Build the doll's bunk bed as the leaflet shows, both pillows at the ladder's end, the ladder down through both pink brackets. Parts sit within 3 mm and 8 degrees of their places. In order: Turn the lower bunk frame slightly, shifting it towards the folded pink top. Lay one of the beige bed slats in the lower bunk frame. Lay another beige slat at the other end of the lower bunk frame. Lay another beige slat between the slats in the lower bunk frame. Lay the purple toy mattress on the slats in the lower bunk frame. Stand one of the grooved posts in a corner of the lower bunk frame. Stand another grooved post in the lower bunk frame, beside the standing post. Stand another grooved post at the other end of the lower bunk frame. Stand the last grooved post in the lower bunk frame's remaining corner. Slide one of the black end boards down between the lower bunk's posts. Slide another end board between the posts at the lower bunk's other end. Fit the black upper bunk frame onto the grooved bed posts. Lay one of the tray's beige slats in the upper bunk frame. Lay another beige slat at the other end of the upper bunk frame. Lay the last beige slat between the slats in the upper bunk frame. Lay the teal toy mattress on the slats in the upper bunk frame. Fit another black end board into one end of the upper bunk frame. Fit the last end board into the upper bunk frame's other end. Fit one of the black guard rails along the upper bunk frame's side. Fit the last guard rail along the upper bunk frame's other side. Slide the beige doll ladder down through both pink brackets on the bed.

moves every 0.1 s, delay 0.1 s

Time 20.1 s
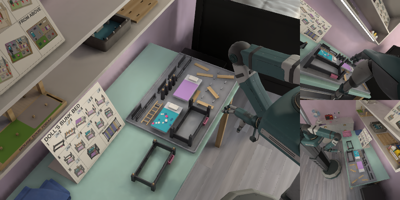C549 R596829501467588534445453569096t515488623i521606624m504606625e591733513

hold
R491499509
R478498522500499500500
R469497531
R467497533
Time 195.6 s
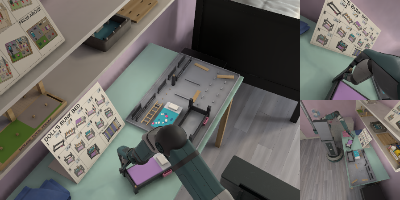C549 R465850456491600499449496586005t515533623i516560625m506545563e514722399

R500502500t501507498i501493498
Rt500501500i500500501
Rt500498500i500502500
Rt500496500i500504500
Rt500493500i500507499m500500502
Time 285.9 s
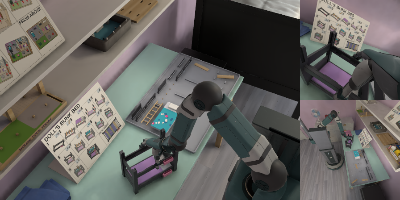C549 R496842459480597485445502583096t516480619i522615619m505614622e544707431

Rt498498498i499501499m499503497
R500498500t500501500
R500488500i500497502m500499500
R500475500
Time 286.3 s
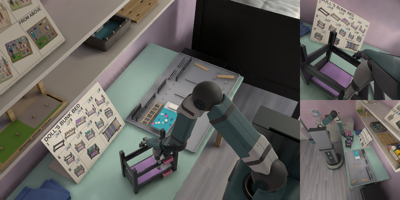C549 R496841459480597485445502583096t515476617i521618617m504618618e545705430

R500463500
R500457500
R500454500
R500457500500500500500
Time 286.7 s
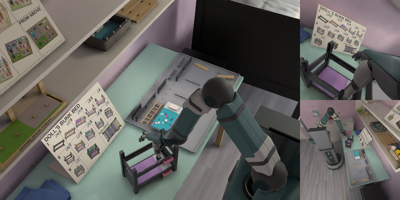C549 R496825459479597485445501584096t516477617i521617617m504618618e555692422

R500473500
hold
R499500500
hold
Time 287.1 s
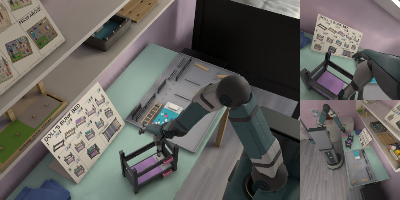C549 R497816459479597485445501584096t516477617i521617617m504618618e560688419

hold
B496500500
B488500500
B478500500
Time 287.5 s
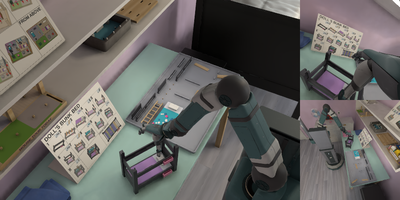C549 R497816460479597485445501584096t516477617i521617617m504618618e561688421

B470500500
B462500500
B455500500
B448500500
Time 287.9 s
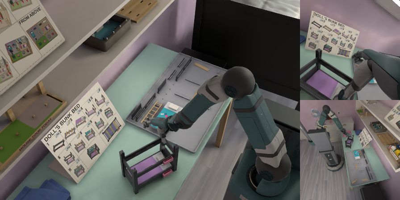C549 R504816472479597485445501584096t516477617i521617617m504618618e569688434

B443500500
B438500500
B434500501
B431500501
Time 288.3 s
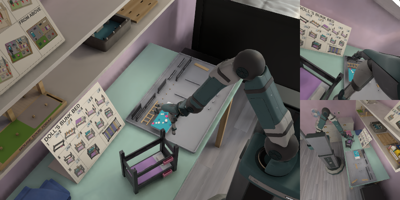C549 R518816494479597485445501584096t516477617i521617617m504618618e583688457

B430500500
B430500500
B431500500
B432500500
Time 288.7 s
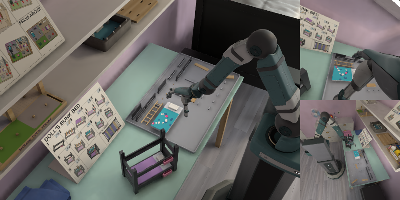C549 R534816520479597485445501583096t516477617i521617617m504618618e599688483

B435500500
B439500500
B445500500
B451500500
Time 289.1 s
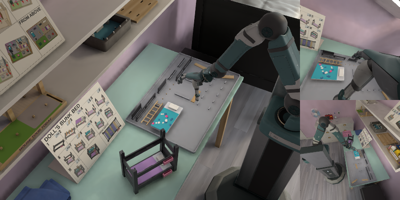C549 R548816543479597485445501583096t516477617i521617617m504618618e613688505

B458500500
B465500500
B473500500
B482500500
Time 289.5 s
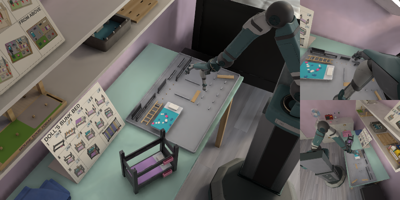C549 R557816558479597485445501583096t516477617i521617617m504618618e621688519

B491500500
hold
hold
hold
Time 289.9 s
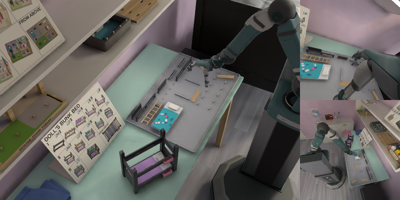C549 R559816561479597485445501583096t516477617i521617617m504618618e622688521

hold
hold
Rt520513505i501505497m500503500
Rt551543501i502511494m500513498
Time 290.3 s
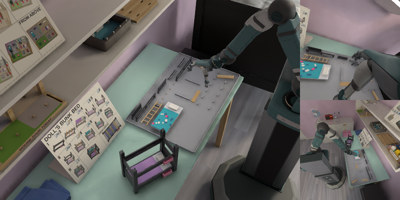C549 R559816561479597485445501583096t516477617i521617617m504618618e622688521

Rt562574484i504517489m500522494
Rt540594463i504517487m500529486
Rt492592455i503513489m500520488
Rt477560467i502508492
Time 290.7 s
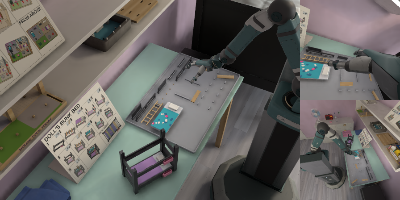C549 R559816561479597485445501583066t584560597i525636605m504645609e622688521

Rt478527486i501505495
Rt490503501i496490509m500490508
Rt495486511i491460526m500450521
Rt488471514i490426528m501407500
